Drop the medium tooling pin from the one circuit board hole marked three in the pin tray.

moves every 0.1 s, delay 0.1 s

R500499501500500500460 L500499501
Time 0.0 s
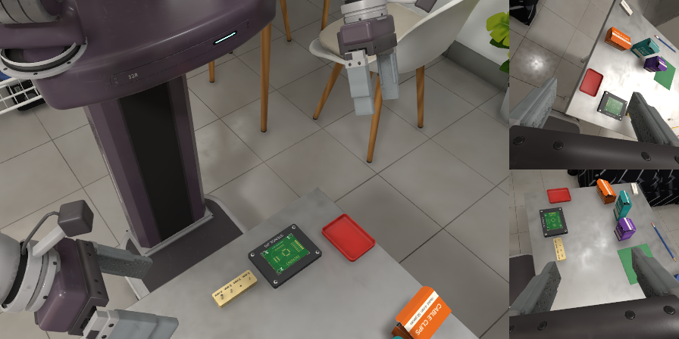C550 R466628309572567516544473414094e422526328 L545623387521581445441466427094e518510430

R504502507500501501460
R509506515501503503460
R515510524502504505464
R520513531502505506500
R524517536503507507500
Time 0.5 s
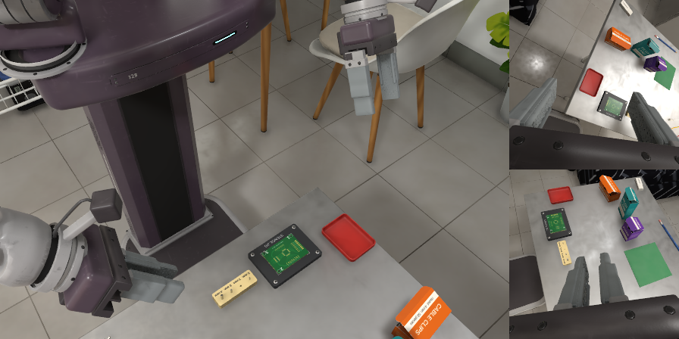C550 R470631314570570515542477412018e426525329 L545623387521581445441466427094e518510430

R526519539503507508500
R526522540503506508500
R525523539503507507500
R525525538502507507500
R525528536502506508500
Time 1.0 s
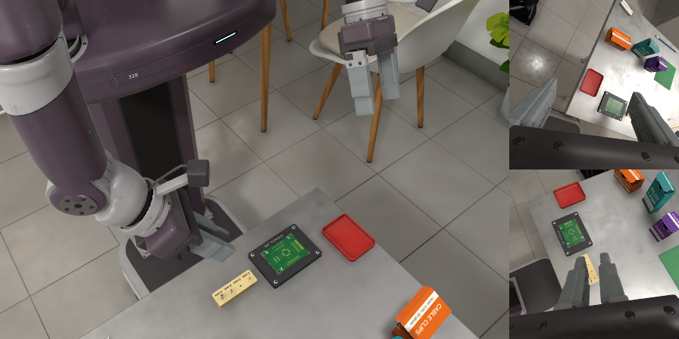C550 R485644336560579510532488406018e445528334 L545623387521581445441466427094e518510430

R524531533503506507500
R523535530503507507500
R520535523502507507500
R515532516502506506500
R510526510502506505500
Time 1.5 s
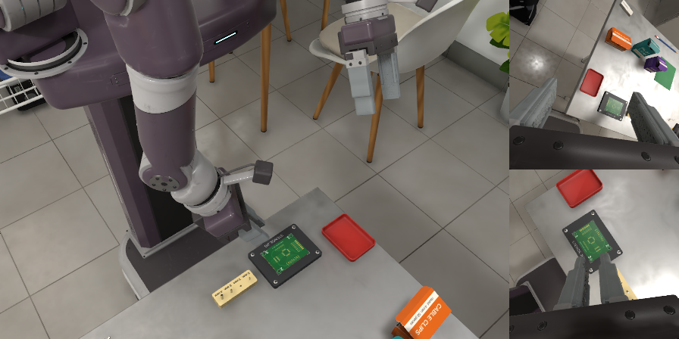C550 R497662352549587508522497402018e470541344 L545623387521581445441466427094e517510430

R505519505502505504500
R502511502501503503500
hold
R500500500
hold
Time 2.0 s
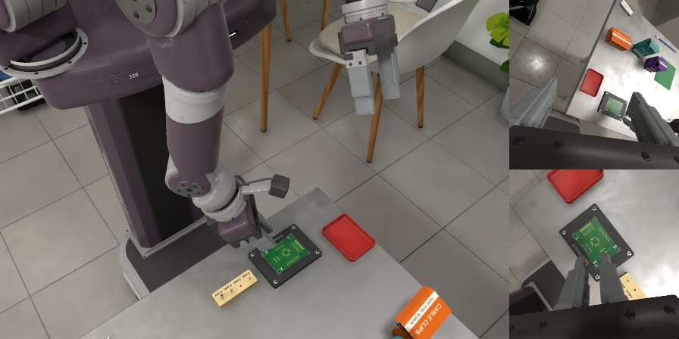C550 R499670354544590507516500401018e476548348 L545623387521581445441466427094e518510430

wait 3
R498498500
hold
R499499501
hold
hold
R500504501
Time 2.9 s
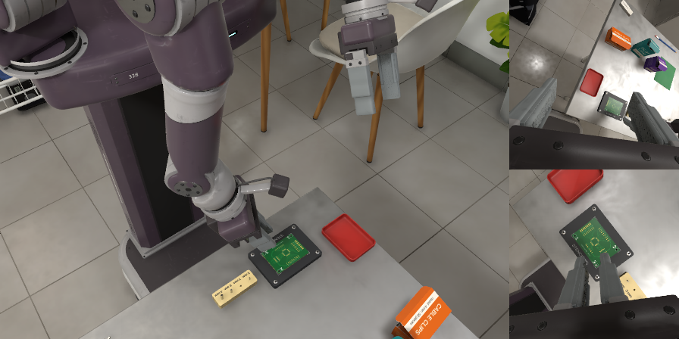C550 R499669354544590507516500401018e476548348 L545623387521581445441466427094e518510430

R501509501
R502514501
R501516501
R501514500
R500511500
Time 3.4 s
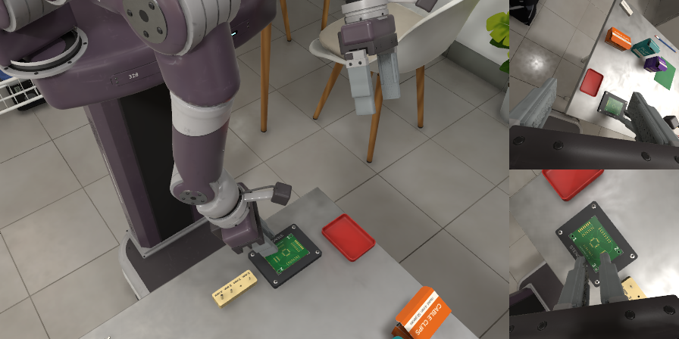C550 R500674354544590507516500401018e478554347 L545623387521581445441466427094e518510430

R499508501
R499505501
hold
hold
hold
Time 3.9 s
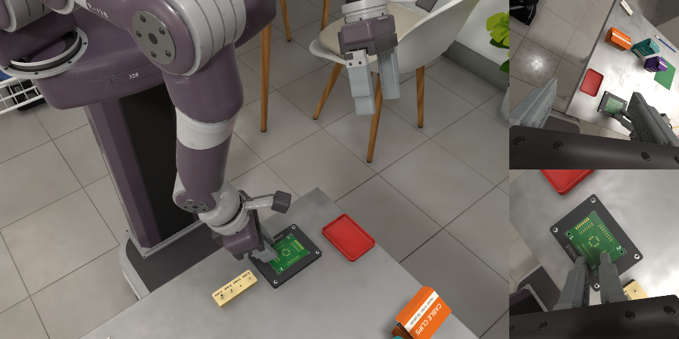C550 R500680354544590507516500401018e479559347 L545623387521581445441466427094e518510430

R500499500500500500482
hold
R499499500
hold
hold
R499497500
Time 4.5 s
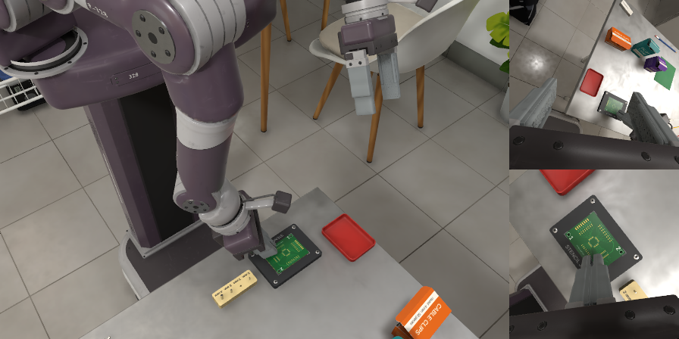C550 R500680354544590507516500401002e479558347 L545623387521581445441466427094e518510430

R499496500
R499496500
R499497500
R499497500
R499497500
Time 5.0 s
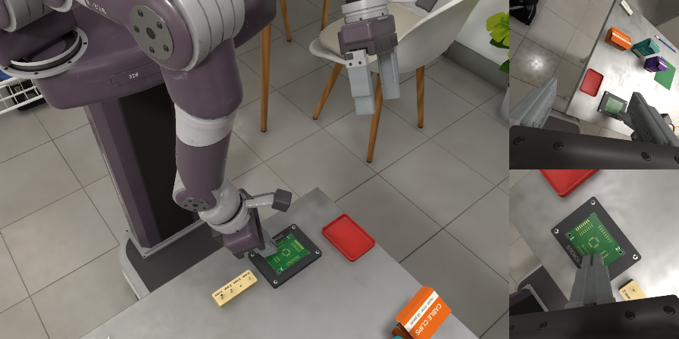C550 R500678354544590507516500401002e479557347 L545623387521581445441466427094e518510430

R499497500
R499496500
R499496500
R499496500
R499496500
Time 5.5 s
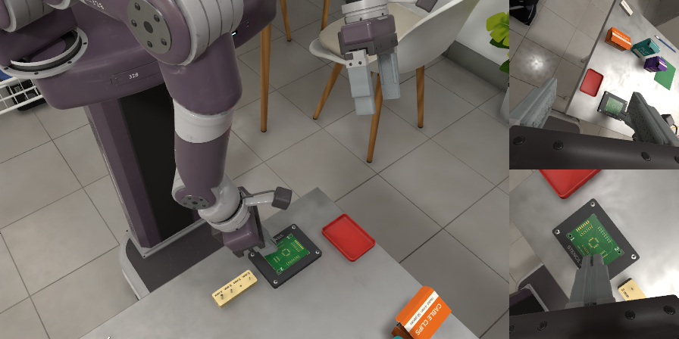C550 R500677354544590507516500401001e478556347 L545623387521581445441466427094e518510430

hold
R499498501
hold
hold
hold
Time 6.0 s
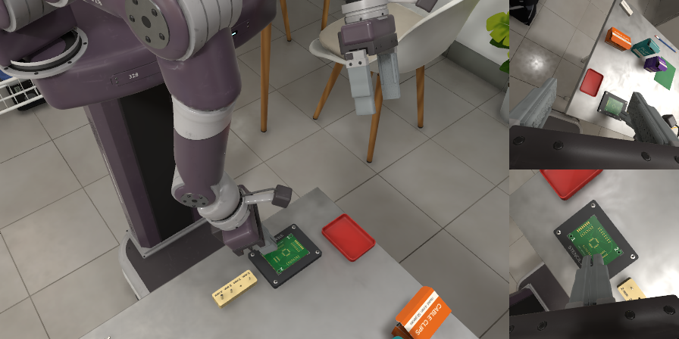C550 R500676354544590507516500401001e478555347 L545623387521581445441466427094e518510430

R503492501500499498500
R509484503500499497500
R519481506501499496500
R528483509501498496500
R536488511501497496500
R541492511501498495500
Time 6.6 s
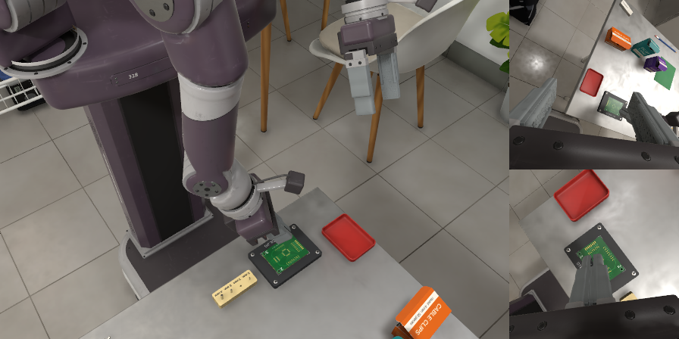C550 R508669356548587509518500402001e479549352 L545623387521581445441466427094e518510430

R542497512501498495500
R542502512501498495500
R540509512502498494500
R536514510501498494500
R526518507501498495500
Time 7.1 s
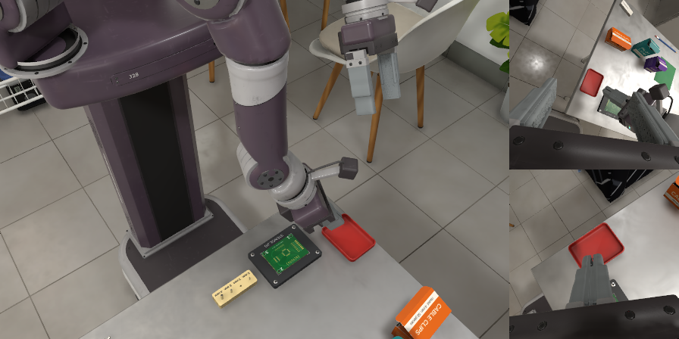C550 R531669362555583513522500402001e487553361 L545623387521581445441466427094e518510430

R516519505501498495500
R507515503501499496500
R501510501500499497500
hold
R498501500500500499500
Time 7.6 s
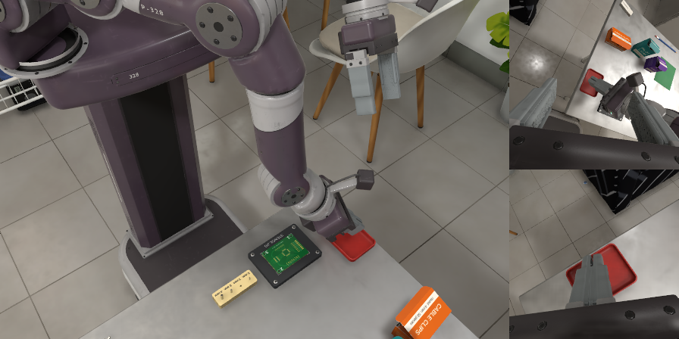C550 R540678365560578516525500403001e490565362 L545623387521581445441466427094e518510430

hold
hold
R499499500500500499538
hold
R499499500500500500500
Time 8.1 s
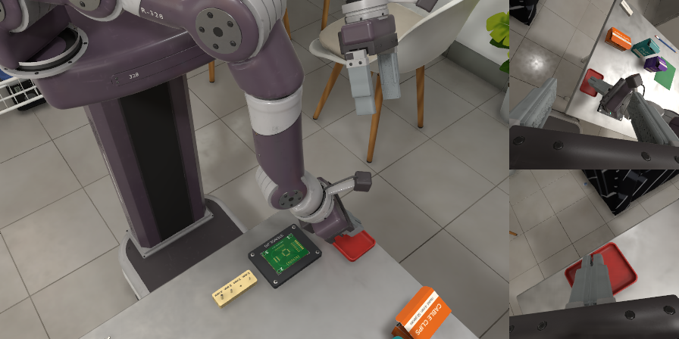C550 R540678364561578516525500403011e490566362 L545623387521581445441466427094e518510430

hold
R499498501
R498492500500500501500
R496484500499500503500
R493475499499500505500
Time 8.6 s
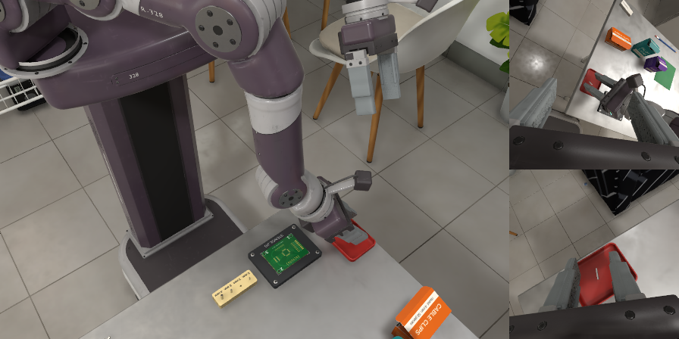C550 R540677364560578516525500403040e490564362 L545623387521581445441466427094e518510430

R490469498499500506500
R486468497498500506500
R484471497498500505500
R485477497499500505500
R488484497500500504500
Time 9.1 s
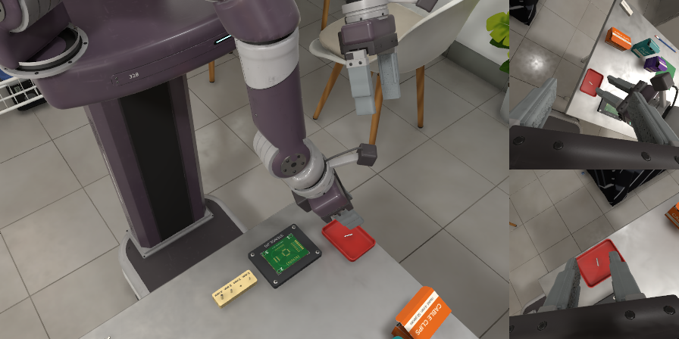C550 R534662363553584513525499403040e486547363 L545623387521581445441466427094e518510430

R493492499
R497497500
hold
R499499500
hold
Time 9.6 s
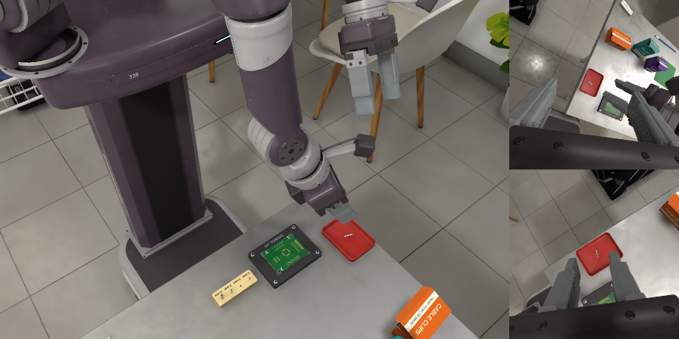C550 R531658362550586513525500403040e484542363 L545623387521581445441466427094e518510430

hold
hold
hold
hold
hold
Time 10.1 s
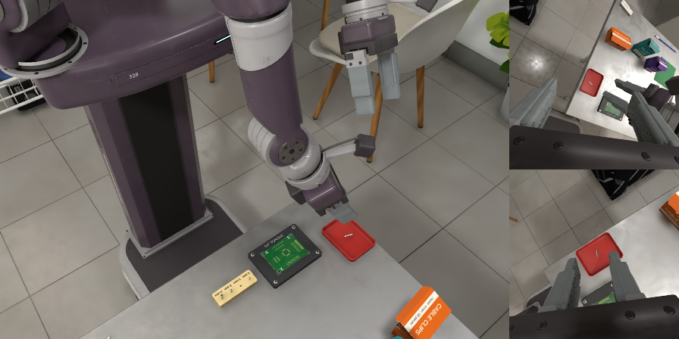C550 R532658362550586513525500403040e484542363 L545623387521581445441466427094e518510430

done
